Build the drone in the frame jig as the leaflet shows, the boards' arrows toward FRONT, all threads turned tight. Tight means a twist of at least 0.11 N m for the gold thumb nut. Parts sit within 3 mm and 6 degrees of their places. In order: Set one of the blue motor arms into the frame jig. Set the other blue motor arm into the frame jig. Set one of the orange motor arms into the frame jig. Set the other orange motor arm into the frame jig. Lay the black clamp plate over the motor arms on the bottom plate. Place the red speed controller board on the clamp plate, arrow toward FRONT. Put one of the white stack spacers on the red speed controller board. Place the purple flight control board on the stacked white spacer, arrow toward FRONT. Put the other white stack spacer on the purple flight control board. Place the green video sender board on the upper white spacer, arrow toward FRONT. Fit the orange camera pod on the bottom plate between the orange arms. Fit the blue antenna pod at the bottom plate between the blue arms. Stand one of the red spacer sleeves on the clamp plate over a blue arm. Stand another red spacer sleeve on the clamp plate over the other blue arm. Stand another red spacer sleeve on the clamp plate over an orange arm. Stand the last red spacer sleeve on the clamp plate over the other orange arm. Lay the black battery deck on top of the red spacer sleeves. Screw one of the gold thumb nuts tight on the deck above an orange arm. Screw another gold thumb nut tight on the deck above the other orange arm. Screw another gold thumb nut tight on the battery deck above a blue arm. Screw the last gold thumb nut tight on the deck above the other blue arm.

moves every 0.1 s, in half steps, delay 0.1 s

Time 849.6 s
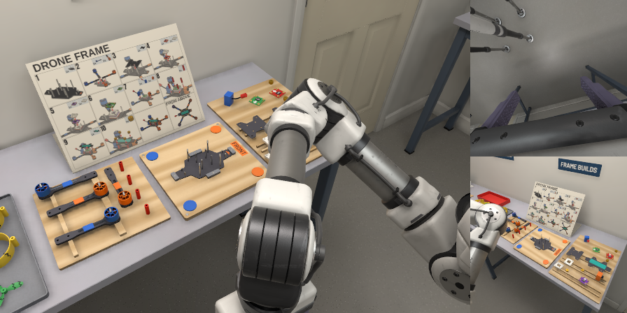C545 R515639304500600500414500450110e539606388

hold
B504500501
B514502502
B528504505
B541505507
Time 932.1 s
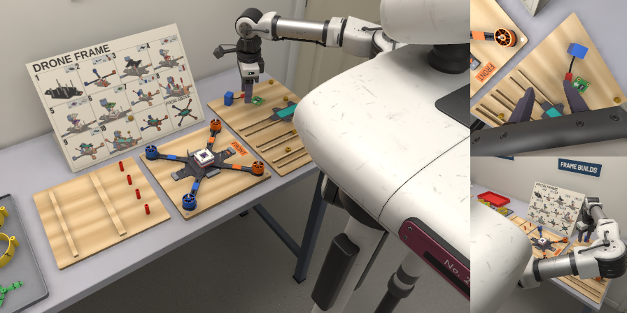C545 R516679502500600500495500600052e596615460

R540500579500582498500
R534502566502568498500
R524500547502550500500
R516500532502534500500
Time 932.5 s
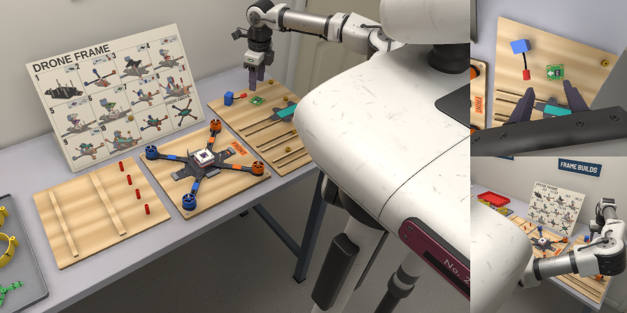C545 R524679518500600500551500586052e594615460

R507500516500516500500
hold
R500500500500500500500
hold
R500502500
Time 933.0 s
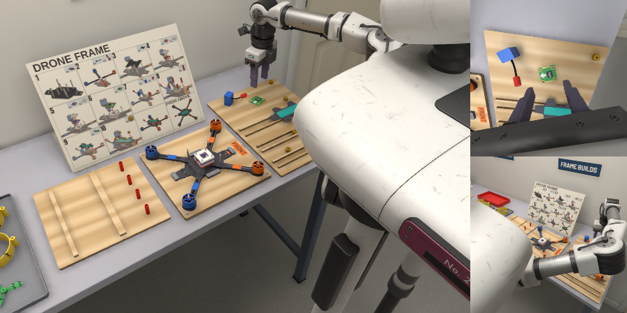C545 R525679520500600500557500582052e593615461

R500516500
R498534500
R498552498
R496560497
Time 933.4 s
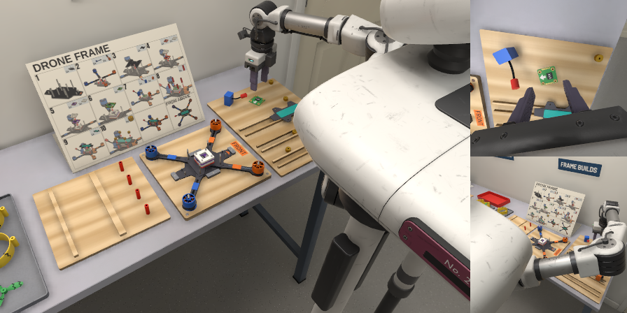C545 R525683520500600500557500582052e593616461

R498556498
R498548500
R500540500
R498530500500500500482
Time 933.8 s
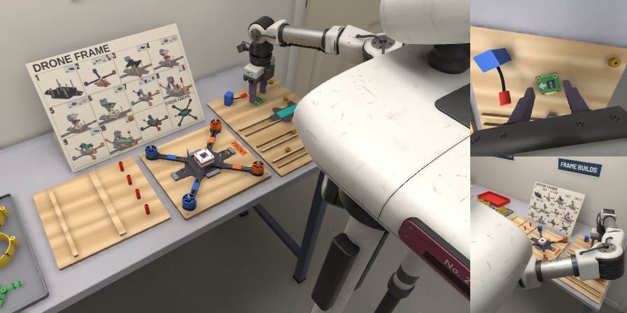C545 R525694520500600500557500582052e594622463

R500518500
hold
hold
hold
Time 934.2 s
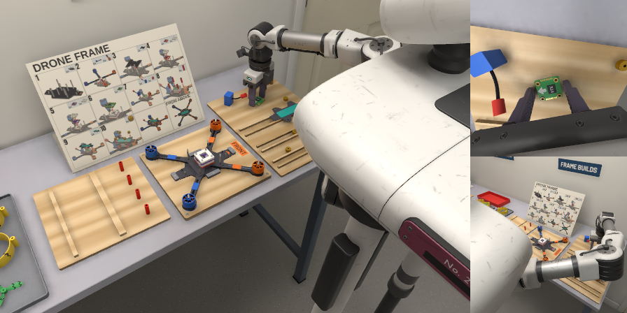C545 R525698520500600500557500582042e593624463

R500500500
hold
hold
R500476500
R500450500
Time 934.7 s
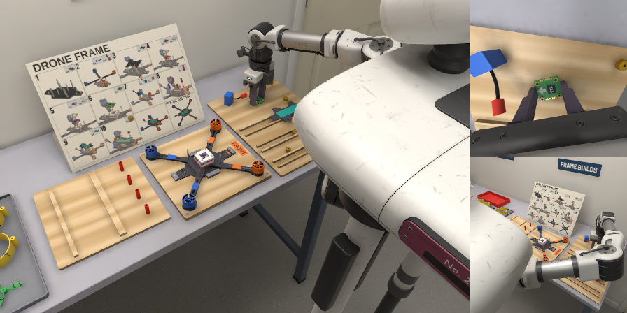C545 R525698520500600500557500582041e593624463

R500430500
R500428498500498500500
R496438491500488500500
R488454479500474500500
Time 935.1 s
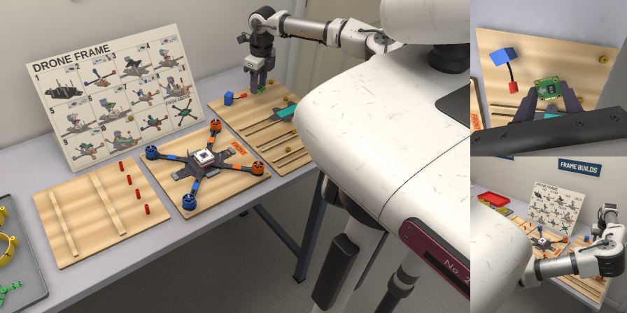C545 R524683519500600500554500584041e594616461

R477472459498450500500
R471484441498428500500
R465494428500414500500
R462498423500410500500
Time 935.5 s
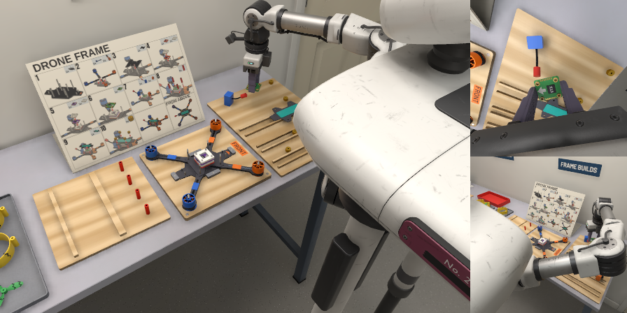C545 R519678508500600500512500599041e595615460

R460502421498408500500
R460502421498406500500
R460500423498406502500
R460500423498406502500
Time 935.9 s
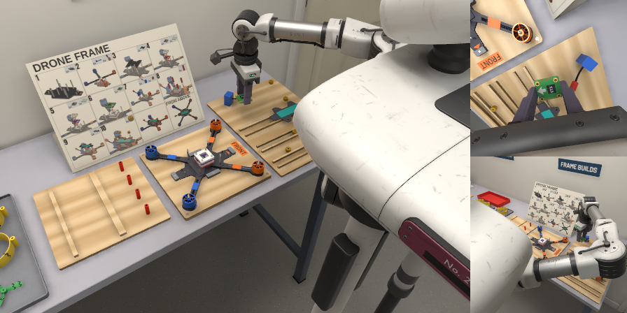C545 R511679493500600500449500586041e595616460

R460500421500408500500
R460500421500408500500
R460500421500406500500
R460500421498406500500
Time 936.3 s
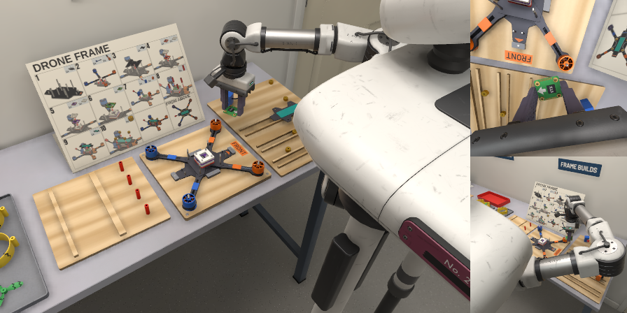C545 R502679477500600500407500537041e592619462

R456502412498406500500
R452504401498408500500
R447506394500414502500
R448508398500424502500
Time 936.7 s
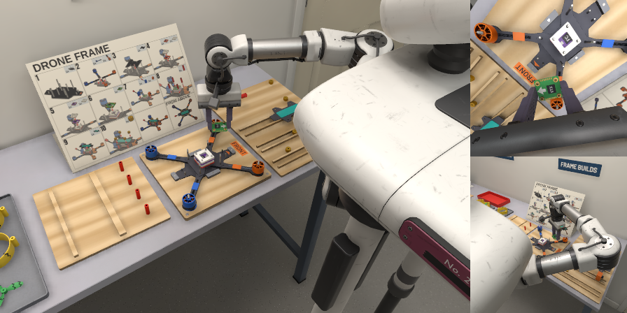C545 R493679458500600500404500473041e583621466

R457514416500440500500
R469520439498458500500
R484526466498478500500
R494526487500492500500
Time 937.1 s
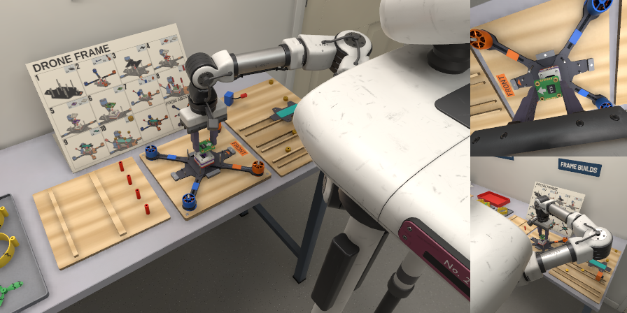C545 R486682445500600500417500445041e574623467

R500518498500498500500
hold
hold
hold
R500500502
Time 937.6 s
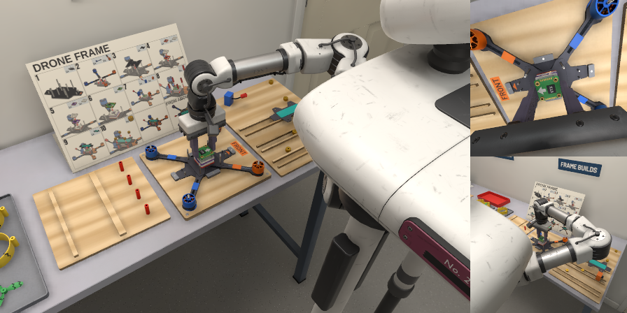C545 R486685444500600500418500443041e573625468

R500502502
R500506500
R500510500
R500512500
R500512500
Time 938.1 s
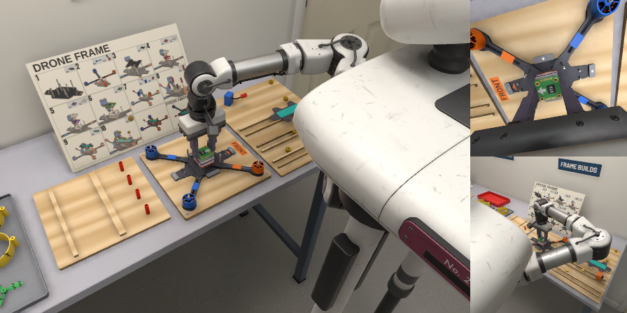C545 R486686444500600500418500443041e573626468

R500510500
R500506500
hold
hold
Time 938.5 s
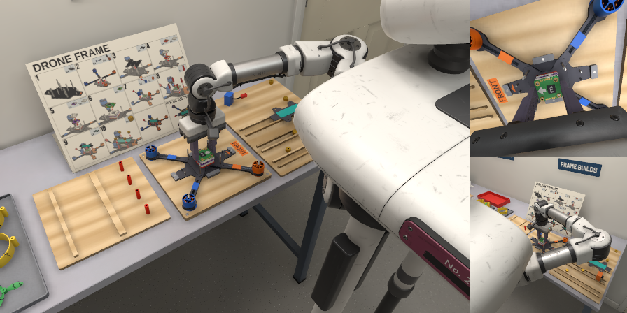C545 R486688444500600500418500443041e573626468

R500500500
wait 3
R500500500500500500510
R500500500500500500508
hold
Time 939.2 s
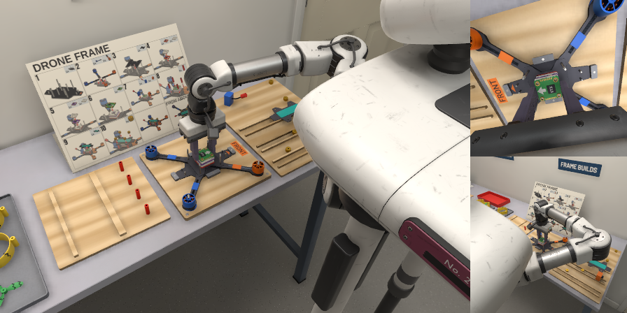C545 R486688444500600500418500443041e573626468

hold
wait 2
R500498500
R504482503500502500500
R513464509500506500500
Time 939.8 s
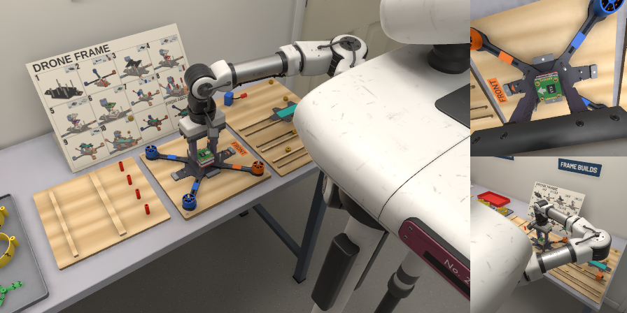C545 R486688444500600500418500443049e573626468

R540460524500522500500
R572470540500538500500
R601486558500552500500
R615496567500558500488
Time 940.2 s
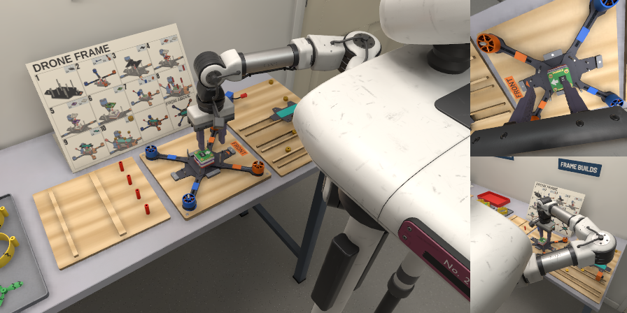C545 R496681450500600500409499459049e589622464

R623500568500562500500
R623502568500564498500
R623502570500564498500
R623502570500562498500
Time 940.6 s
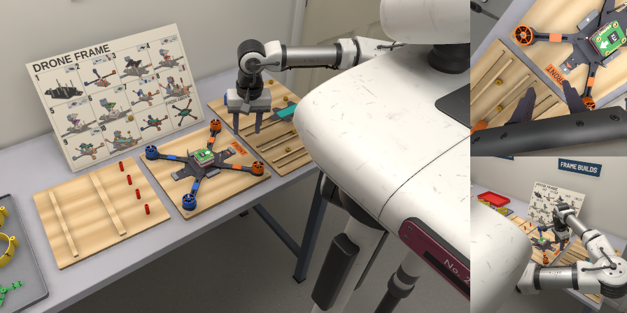C545 R521681464500600500400500502037e614622453

R623502570500562500500
R621502570500562500500
R621502570500564498500
R619502568500562498500
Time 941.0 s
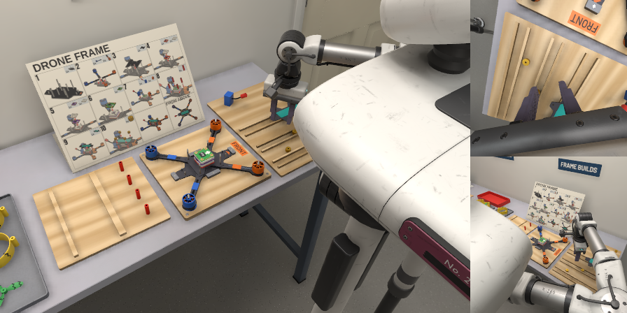C545 R546681478499600500411499545037e630623439

R606502561500554498500
R590502552500546500500
R564502539500534498500
R542502526500522498500
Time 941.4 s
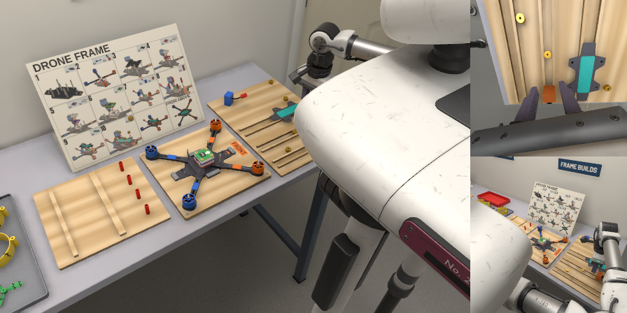C545 R565681488499600500430500572037e635623432

R520500512
R507500503502504500500
hold
R498500500500500500500
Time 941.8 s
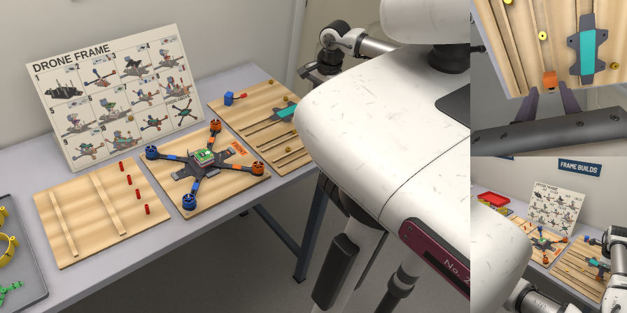C545 R571682492500600500439500579037e637623430

R498504500
R496522501500506500500
R493542503500512500500
R493548503500510500500
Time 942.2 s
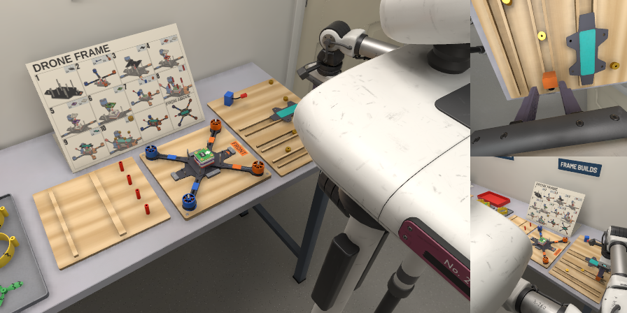C545 R570683492500600500440500580037e637624430

R498542502500506500482
R500524500
hold
hold
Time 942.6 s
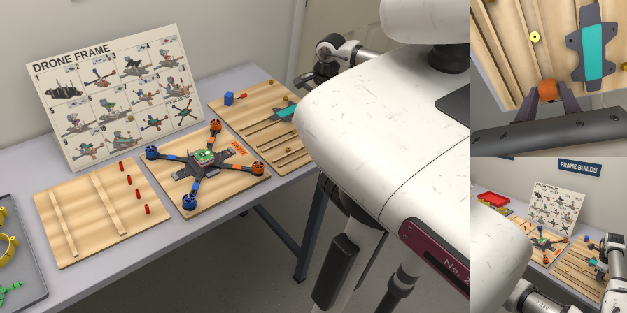C545 R570691492500600500444500583037e636628432

R500500500
hold
hold
hold
R498476500
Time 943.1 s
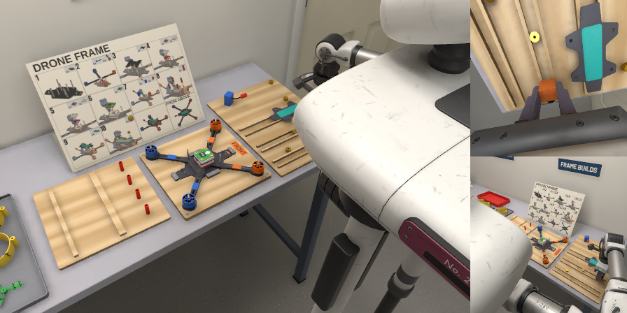C545 R569691492500600500444500583027e636628432

R493452497
R476434487
R452434473
R423452457
